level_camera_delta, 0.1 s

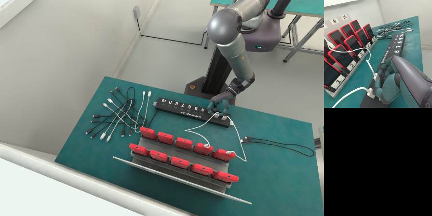R 237 708 303, -13 56 -82, -98 4 18, 4, tips 16 33 107, 18 59 108, 7 45 62, -10 44 55, -22 42 50. Base. Camera 754, -5 89 45, 100 6 0

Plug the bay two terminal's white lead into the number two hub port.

R501502500498494501496t501512493i503486492m500500500r500500500l500500500 B500500500
